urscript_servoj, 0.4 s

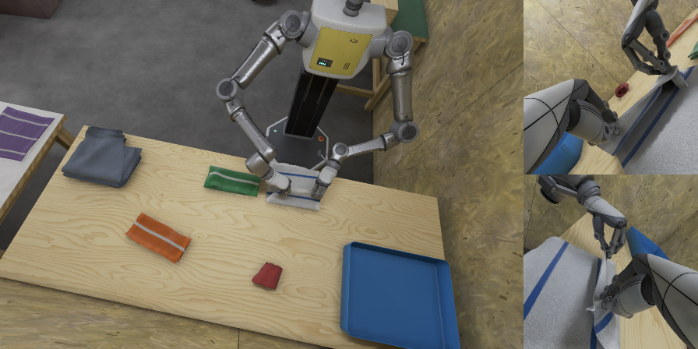R joints 49 44 -53 86 94 -51 -42, 683 -137 66, 3 16 -99, 24 96 16, 0, tips 18 45 134, 27 56 136, 6 57 135, -11 51 131. L joints 41 33 -74 94 -28 -49 84, 681 22 66, 56 -9 -83, -75 38 -54, 0, tips 17 -44 134, 26 -55 136, 5 -52 135, -11 -51 132. Torso joints 772. Base. Camera 1136 -251 1150, -43 0 -90, -15 99 8
servoj([0.8602, 0.7726, -0.9206, 1.5022, 1.6490, -0.8836, -0.7401]) # right
rq_move(255) # right
set_thumb([0.018, 0.045, 0.134]) # right
set_index([0.027, 0.056, 0.136]) # right
set_middle([0.006, 0.057, 0.135]) # right
set_ring([-0.011, 0.051, 0.131]) # right
servoj([0.7172, 0.5801, -1.2972, 1.6386, -0.4836, -0.8562, 1.4722]) # left
rq_move(255) # left
set_thumb([0.017, -0.044, 0.134]) # left
set_index([0.026, -0.055, 0.136]) # left
set_middle([0.005, -0.052, 0.135]) # left
set_ring([-0.011, -0.051, 0.132]) # left
set_torso([0.772])
set_base([0.000, 0.000, 0.0000])

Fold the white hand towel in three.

servoj([0.8426, 0.7621, -0.9373, 1.4978, 1.6465, -0.8973, -0.7473]) # right
set_thumb([0.024, 0.089, 0.107]) # right
set_index([0.017, 0.027, 0.121]) # right
set_middle([0.005, 0.043, 0.128]) # right
set_ring([-0.011, 0.052, 0.132]) # right
servoj([0.6546, 0.5566, -1.2909, 1.6171, -0.5856, -0.8603, 1.5086]) # left
set_thumb([0.023, -0.087, 0.108]) # left
set_index([0.017, -0.027, 0.121]) # left
set_middle([0.005, -0.037, 0.127]) # left
set_ring([-0.011, -0.052, 0.132]) # left
set_base([0.000, 0.000, -0.0005])
